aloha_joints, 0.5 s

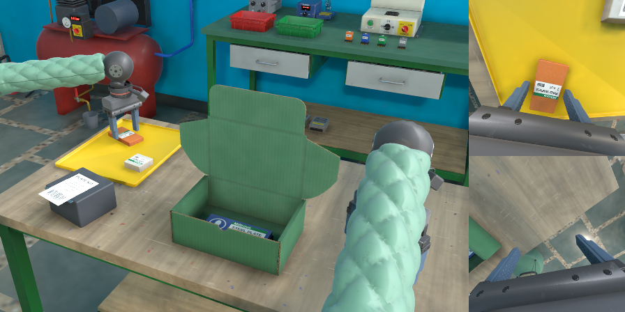R joints 126 62 -113 92 106 -99 27, 769 -512 156, 0 0 -100, 0 -100 0, 110. L joints 102 59 -93 96 96 -95 -46, 801 417 30, 0 0 -100, -99 -13 0, 67. Torso joints 459. Base. Camera 173 -826 707, 57 66 -49, 76 -65 1
[1.774, 1.033, -1.628, 1.678, 1.683, -1.666, -0.795, 0.61, 2.200, 1.089, -1.970, 1.602, 1.853, -1.722, 0.478, 1.00, 0.459, 0.000, 0.000, 0.000]

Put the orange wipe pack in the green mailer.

[1.755, 1.036, -1.629, 1.685, 1.670, -1.647, -0.793, 0.52, 2.200, 1.089, -1.970, 1.603, 1.853, -1.722, 0.478, 1.00, 0.459, 0.000, 0.000, 0.000]
